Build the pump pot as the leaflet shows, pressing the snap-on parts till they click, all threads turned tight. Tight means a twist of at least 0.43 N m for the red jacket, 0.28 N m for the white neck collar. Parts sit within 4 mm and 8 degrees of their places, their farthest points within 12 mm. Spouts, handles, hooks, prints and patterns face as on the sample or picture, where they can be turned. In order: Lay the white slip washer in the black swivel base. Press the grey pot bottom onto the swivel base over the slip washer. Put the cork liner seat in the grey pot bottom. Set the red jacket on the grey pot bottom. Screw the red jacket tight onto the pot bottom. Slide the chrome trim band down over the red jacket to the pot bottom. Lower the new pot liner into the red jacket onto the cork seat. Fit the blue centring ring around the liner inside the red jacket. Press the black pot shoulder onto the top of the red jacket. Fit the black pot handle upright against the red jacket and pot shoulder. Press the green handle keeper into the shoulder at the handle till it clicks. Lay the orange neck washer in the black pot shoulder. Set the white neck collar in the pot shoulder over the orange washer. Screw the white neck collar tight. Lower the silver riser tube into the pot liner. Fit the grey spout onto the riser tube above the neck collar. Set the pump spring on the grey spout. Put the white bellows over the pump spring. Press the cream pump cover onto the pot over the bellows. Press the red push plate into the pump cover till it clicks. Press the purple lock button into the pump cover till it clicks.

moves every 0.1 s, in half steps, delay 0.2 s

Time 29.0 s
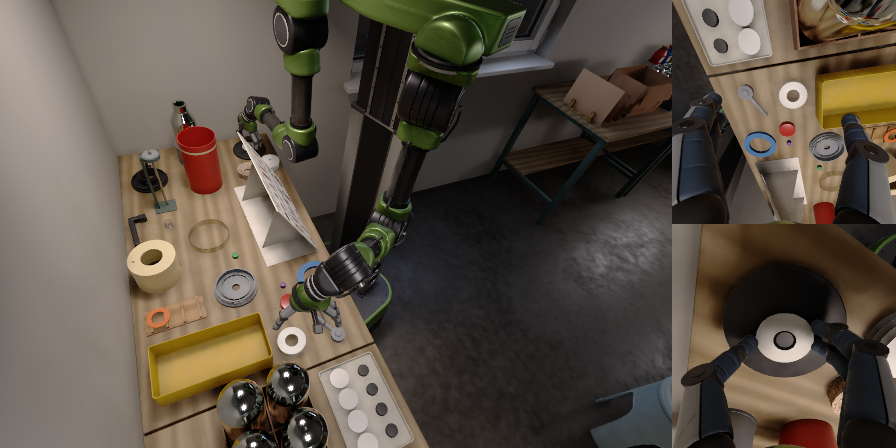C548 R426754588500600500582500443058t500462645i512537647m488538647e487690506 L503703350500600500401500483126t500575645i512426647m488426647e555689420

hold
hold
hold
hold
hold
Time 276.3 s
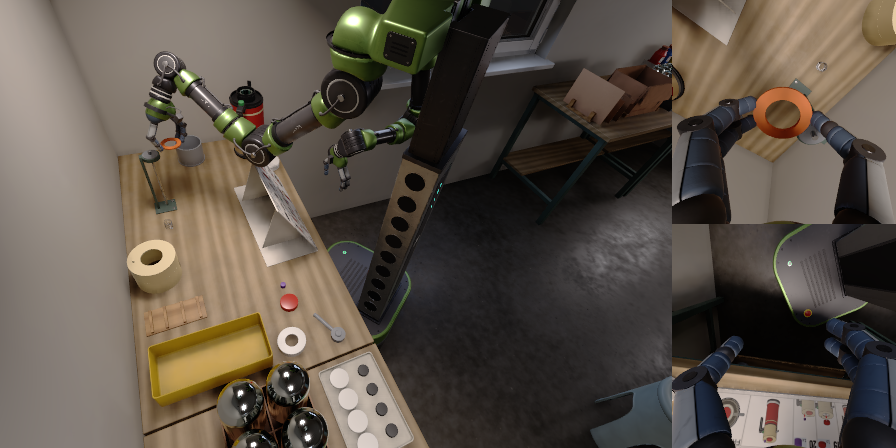C548 R522743528500600500564500423092t500445646i512554647m488554647e601692568 L383688497502600498443500418057t500537645i512463646m488463647e461672480

L555480631502532500500
L558478629502532500500
L560478630502532500500
L562478628502532500500
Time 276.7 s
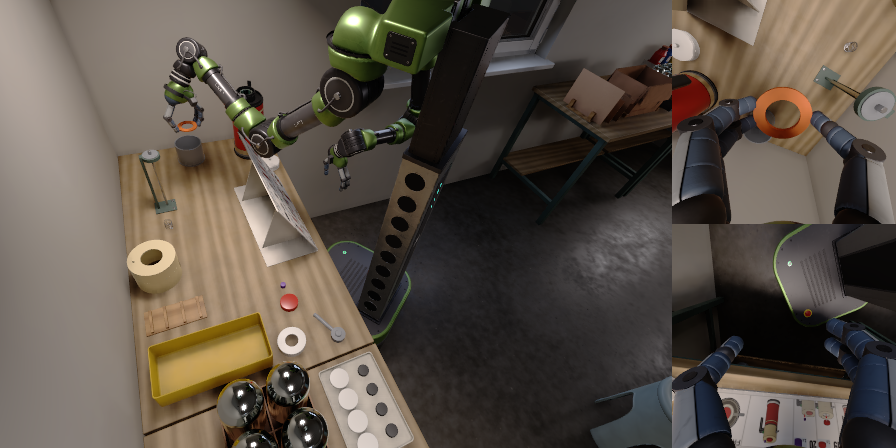C548 R522743528500600500564500423092t500445646i512554647m488554647e601692568 L391685519501600498429500429057t500537645i512463646m488463647e465671489

L562478626502532500500
L564478624502532498500
L564478624502532498500
L566480625502532500500
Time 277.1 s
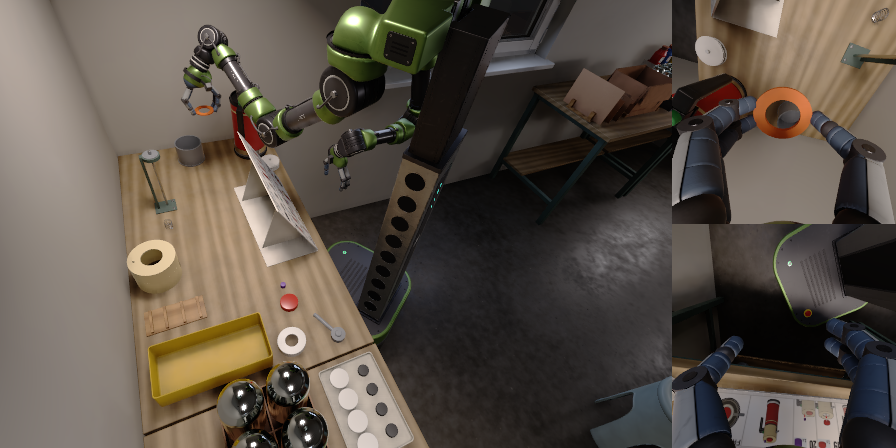C548 R522743528500600500564500423092t500445646i512554647m488554647e601692568 L399682537501600499419500441057t500537645i512463646m488463647e469668499

L568482625502532500500
L573488624502534500500
L571494619502534500500
L569506611502534502500
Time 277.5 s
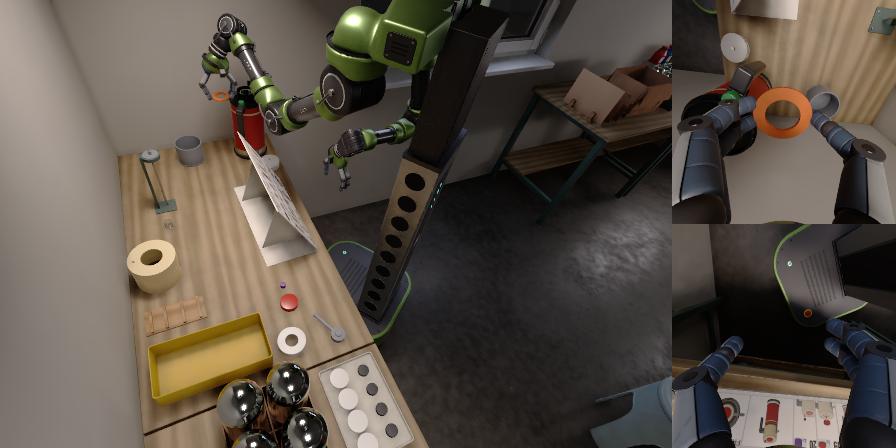C548 R522743528500600500564500423092t500445646i512554647m488554647e601692568 L411678561501600499409500459057t500537645i512463646m488463647e474663509

L561516599502530502500
L550524579502526500500
L537524559502522500500
L523518534
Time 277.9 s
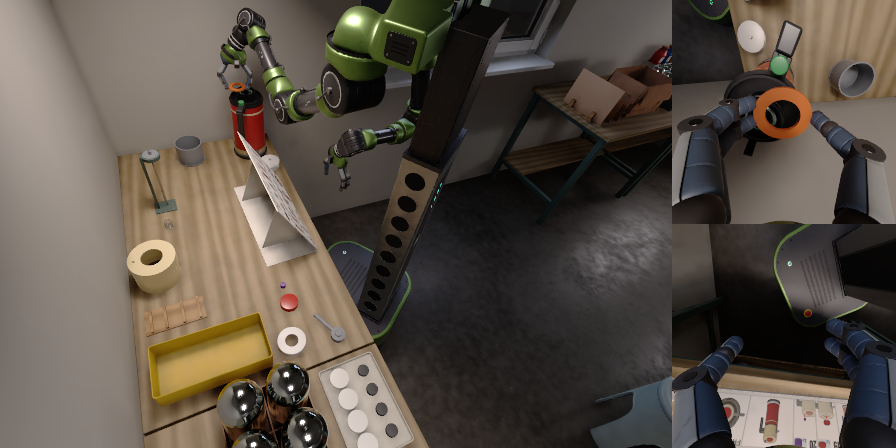C548 R523743528500600500564500423092t500445646i512554647m488554647e601692568 L422679580500600499403500477057t500537645i512463646m488463647e480659517

L512510514
hold
hold
hold
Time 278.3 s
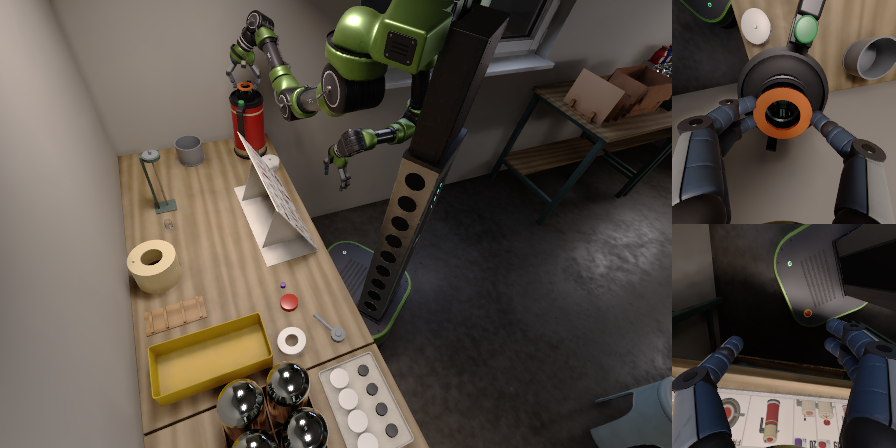C548 R523743528500600500564500423092t500445646i512554647m488554647e601692568 L426682588500600499401500487057t500537645i512463646m488463647e483658520

hold
hold
L499498496
L499498494
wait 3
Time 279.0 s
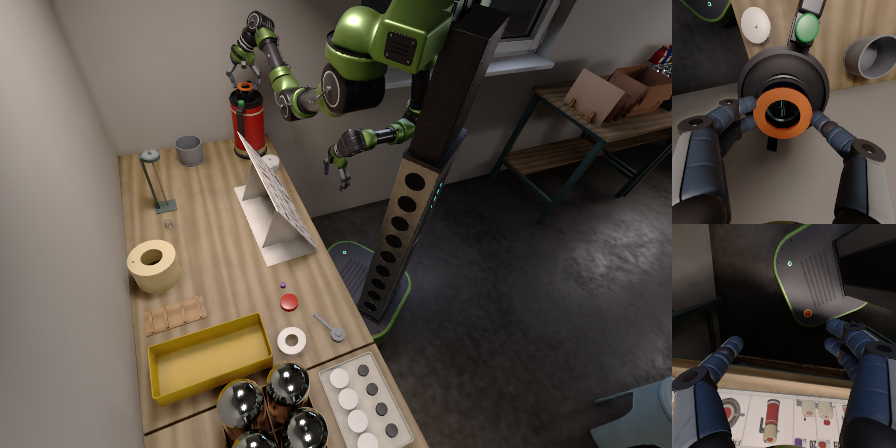C548 R523743528500600500564500423092t500445646i512554647m488554647e601692568 L426683588500600500401500487057t500537645i512463646m488463647e483658520

L500500498
L500502498
L500504498
L503508496
L503510496
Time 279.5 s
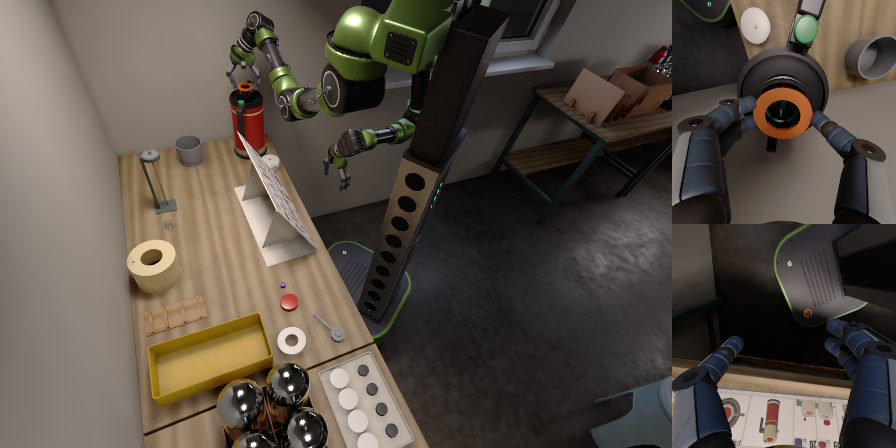C548 R523743528500600500564500423092t500445646i512554647m488554647e601692568 L426683588500600500401500487057t500537645i512463646m488463647e483658520

L503510496
hold
hold
hold
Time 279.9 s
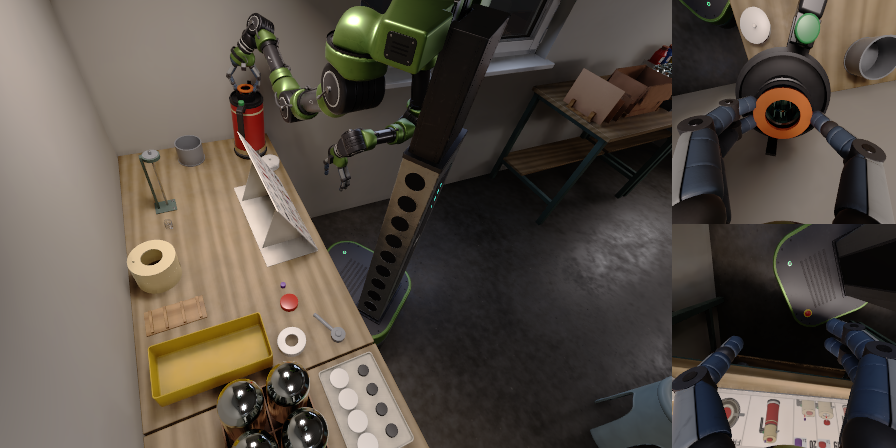C548 R523743528500600500564500423092t500445646i512554647m488554647e601692568 L426685588500600500401500487057t500537645i512463646m488463647e483659519

Lt500497500i500502500m500502500
L500498498t500501500i500499500m500499500
Lt500502500i500498500m500498500
L500496498t500503500i500497500m500497500
L502480498t500504500i500496500m500496500
L502462498i500496500m500496500
L502452498
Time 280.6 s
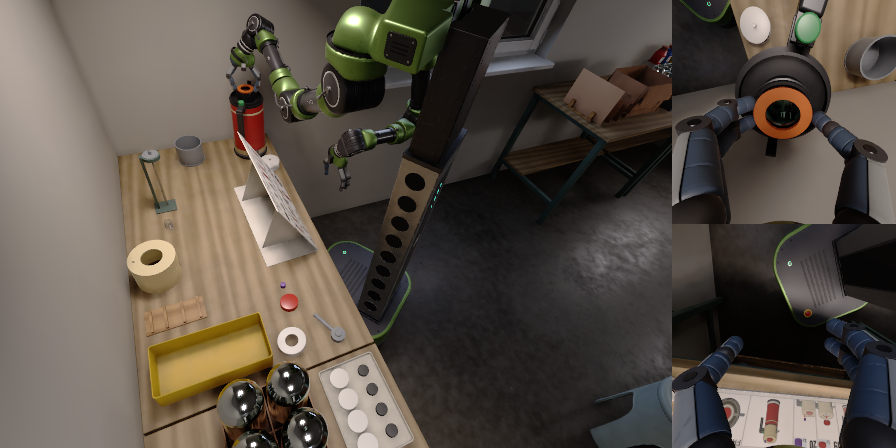C548 R523743528500600500564500423092t500445646i512554647m488554647e601692568 L426685588500600500401500487062t500540645i512461646m488461646e483659519

L500454498
L501468496
hold
hold
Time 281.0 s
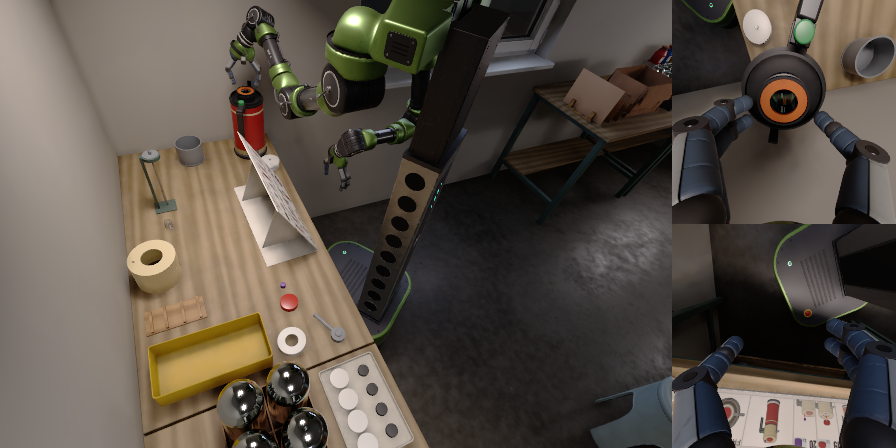C548 R523743528500600500564500423092t500445646i512554647m488554647e601692568 L427678588500600500401500487067t500543645i512458646m488458646e482657521

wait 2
R500496498 L500494498
R500484498e500486500 L500484498e500484502
R500466498e500468500 L500466498e500466500
R500448498e500452500 L503448496e500450502
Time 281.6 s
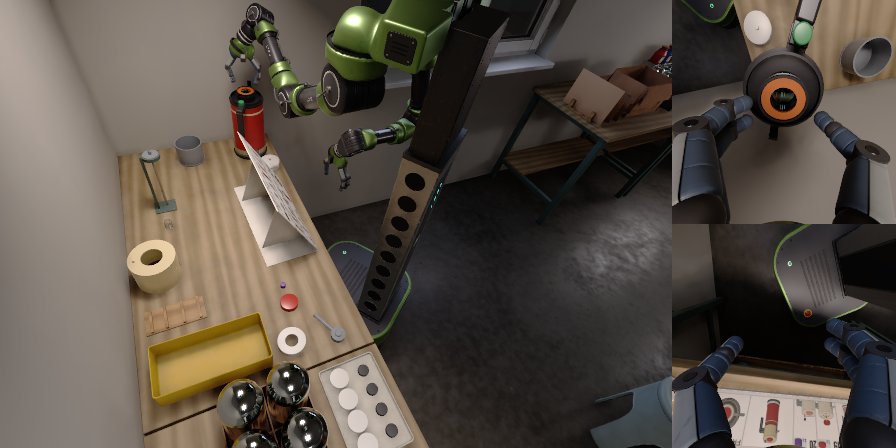C548 R523743528500600500564500423092t500445646i512554647m488554647e601692568 L426676588500600500401500487067t500543645i512458646m488458646e482656521

R503434496e498446498 L503434496e500440502
R503434496e498444498 L503432496e500440502
R501436496e498444498 L501436496e498440502
R500442498e500444498 L500442498e500442502
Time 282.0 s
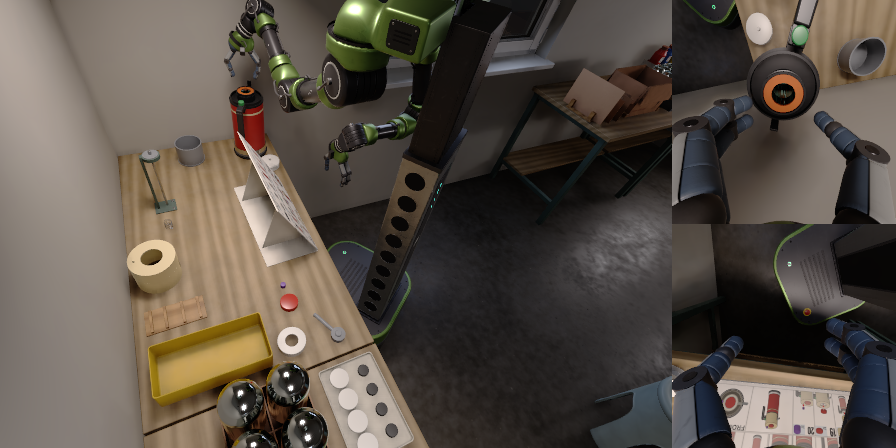C548 R523735528500600500564500423092t500445646i512554647m488554647e601686568 L426669588500600500401500487067t500543645i512458646m488458646e482650521

R500444498e500446498 L500444498e500442500
R500446498e500446498 L500446498e500444500
R500452498e500446500 L501450496e500448498
R500464498e500450500 L501462496e501456496
